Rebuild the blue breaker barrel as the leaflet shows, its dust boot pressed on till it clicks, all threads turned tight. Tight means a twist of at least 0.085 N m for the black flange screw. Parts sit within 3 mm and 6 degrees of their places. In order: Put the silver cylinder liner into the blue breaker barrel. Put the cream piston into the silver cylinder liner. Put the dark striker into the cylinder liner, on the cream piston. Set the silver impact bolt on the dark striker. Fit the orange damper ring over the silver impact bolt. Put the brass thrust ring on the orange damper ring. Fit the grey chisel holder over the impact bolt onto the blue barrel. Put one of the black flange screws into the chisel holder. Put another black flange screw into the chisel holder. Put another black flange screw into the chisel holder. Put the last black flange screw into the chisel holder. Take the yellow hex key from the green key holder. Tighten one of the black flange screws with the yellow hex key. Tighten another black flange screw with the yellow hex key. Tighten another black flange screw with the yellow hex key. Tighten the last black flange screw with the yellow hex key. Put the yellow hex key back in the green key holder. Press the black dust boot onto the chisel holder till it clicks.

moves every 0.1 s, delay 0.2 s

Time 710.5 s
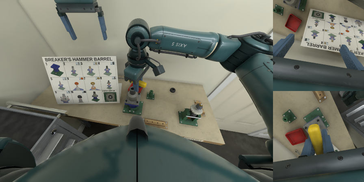C550 R501578320500600499454500411017e575534312 L454537349500600501400500500110e407495291 E500550

R500500500500500500500
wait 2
R501504501500499500500
R502508501500498500500
R502510500
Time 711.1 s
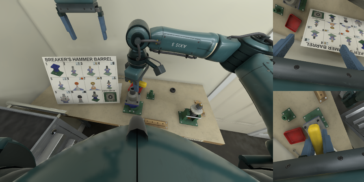C550 R501579320500600500455500411017e575534312 L454537349500600501400500500110e407495291 E500550

R501509500500503500500
R499506500500523500500
R499502499500544500500e499496500
R499502499500555500500
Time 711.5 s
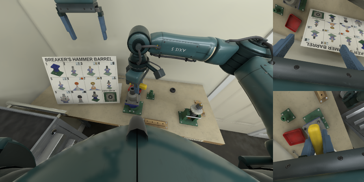C550 R502582320500600500438500422017e575536312 L454537349500600501400500500110e407495291 E500550

R499502499500558500500
R499502500500559500500
R499502500500559500500
R499502500500558500500
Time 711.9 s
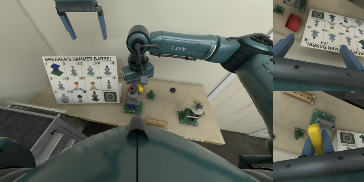C550 R501582320500600500400500493017e575534312 L454536349500600501400500500110e407494291 E500550

R499502500500558500500
R499502501500558500500
R499502501500558500500e499495500
R500502501500559500500
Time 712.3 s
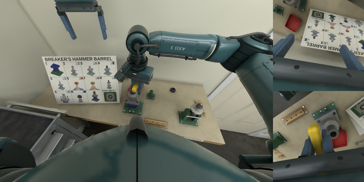C550 R500582320500600500427500569017e575534312 L454536349500600501400500500110e407495291 E500550

R500502501500559500500
R500502501500558500500
R501502501500558500500
R501502501500558500500
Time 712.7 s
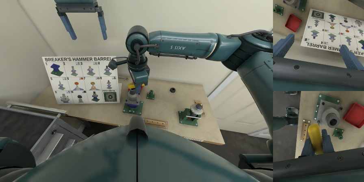C550 R500582321499600500492500600017e575532312 L454537349500600501400500500110e407495291 E500550

R501502501500559500500
R501502501500559500500e498495500
R502502501500559500500
R502502501500558500500
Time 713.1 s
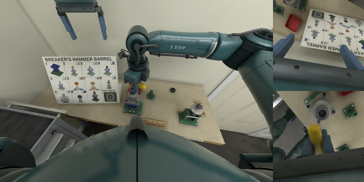C550 R501582321500600501576500565017e575531312 L454537349500600501400500500110e407495291 E500550

R502502501500558500500
R502502500500559500500
R502502500500559500500e501494499
R502502500500558500500
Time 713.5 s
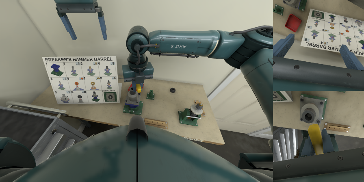C550 R501582322500600501599500487017e575530312 L454537349500600501400500500110e407495291 E500550

R502502499499558500500
R502502499500559500500
R501501499500555500500
R501498499500535500500
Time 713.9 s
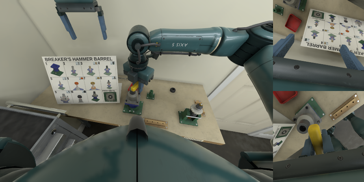C550 R502582321500600500566500425017e576527311 L454536349500600501400500500110e407495291 E500550

R501494500499510499500
R500493500499480499500
R499496501500457499500
R499500501500446500500
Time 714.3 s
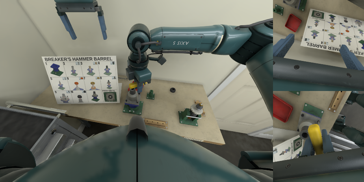C550 R502580321501600500558499419017e575526311 L454536349500600501400500500110e407495291 E500550

R499500501500444500500
R499500501500444500500
R498500500500444500500
R498500500500444500500
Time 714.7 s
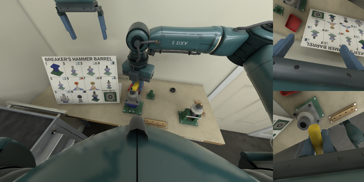C550 R501580322501600500599499486017e575528312 L454536349500600501400500500110e407494291 E500550

R499500500500444499500
R499500500500443499500
R498500499500443500500
R499500499499444500500
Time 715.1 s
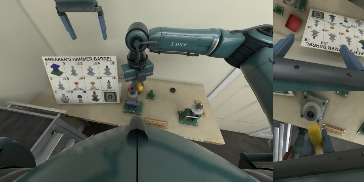C550 R501580322501600501584499554017e574530312 L454537349500600501400500500110e407494291 E500550

R500500499499444500500
R500500499500444500500
R499500498500443500500
R499500498500443499500
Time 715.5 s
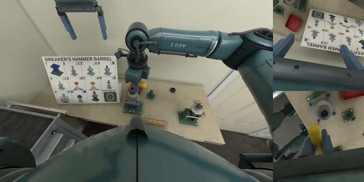C550 R501580321500600500509500600017e575532312 L454537349500600501400500500110e407495291 E500550

R500500499500443499500
R501500499500444500500
R501500499499444500500
R501500499500444499500
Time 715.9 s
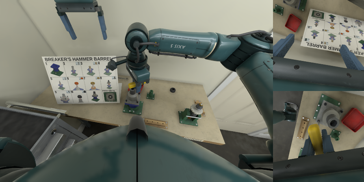C550 R501580320499600500433499575017e575533312 L454537349500600501400500500110e407495291 E500550

R501500499500443499500
R501500499500443500500
R501500500499443500500
R502500500500444499500
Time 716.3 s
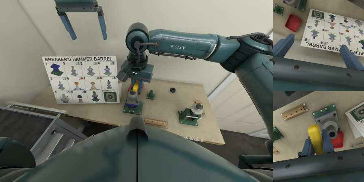C550 R501580320500600500400500502017e575534312 L454537349500600501400500500110e407495291 E500550

R502500500500444499500
R501500501500444499500
R501500501499447500500
R501499501500466500500
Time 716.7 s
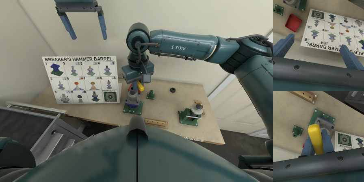C550 R502580320501600500423500436017e575535312 L454537349500600501400500500110e407495291 E500550

R501499500500487500500
R500500500
hold
hold
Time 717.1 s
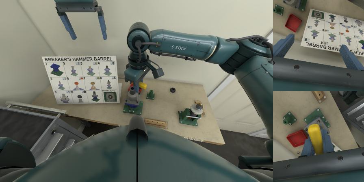C550 R502580320500600499446500416017e575536312 L454537349500600501400500500110e407495291 E500550

hold
R499504500
R499507500500504500500
R499506500500523500500
R499503499500544501500
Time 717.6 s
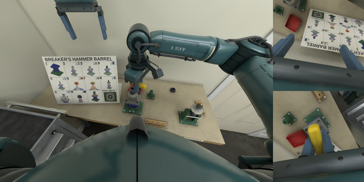C550 R502582320501600499441500419017e575537312 L454537349500600501400500500110e407495291 E500550

R499502499501555501500e500498500
R499502499500558501500
R498502500500558501500
R498502500500558501500
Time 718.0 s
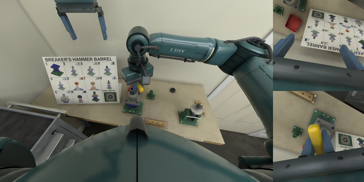C550 R501583320500600500401500484017e575537312 L454537349500600501400500500110e407495291 E500550

R498502500500558501500e499497500
R499502501500557501500
R499502501500557501500
R499502501500555501500
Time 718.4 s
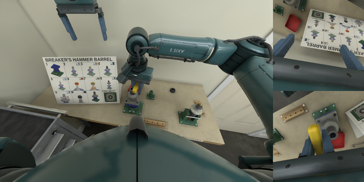C550 R501583320500600500416500554017e574536312 L454537349500600501400500500110e407495291 E500550

R499502501500543500500
R499502501500529500500
R500502501500521500500
R500502501500519501500
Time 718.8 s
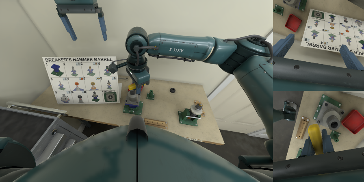C550 R500583321500600500467500594017e574535312 L454537349500600501400500500110e407495291 E500550

R500502500500519500500
R500502500500521500500
R500502501500534500500
R500502501500548501500e502496499
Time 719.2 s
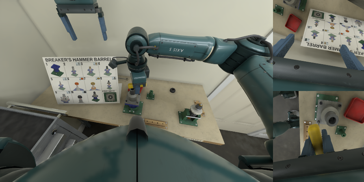C550 R500583321500600500491500600017e574535312 L454537349500600501400500500110e407495291 E500550

R501502501500556501500
R501502501500557500500
R501502501500558500500
R501502501500558500500
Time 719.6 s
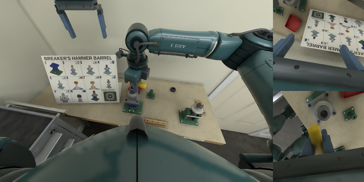C550 R500581321500600500561500579017e574532312 L454535349500600501400500500110e408494291 E500550

R502502501500557500500
R502502501500557500500
R502502500500558500500
R502502500500559500500
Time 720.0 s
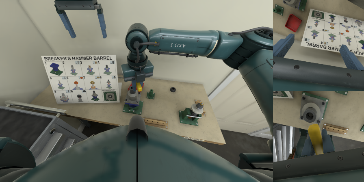C550 R501581322500600500600500509017e575531312 L454535349500600501400500500110e408494291 E500550

R502502499500558500500
R501502499500558500500
R501502499500557500500
R501501499500554500500
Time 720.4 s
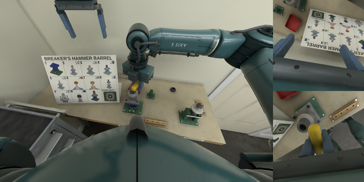C550 R501581321501600500565500424017e575530312 L454535349500600501400500500110e408494291 E500550

R501498499500535500500
R501494500500510500500
R500493500500480500500
R500497501500457500500
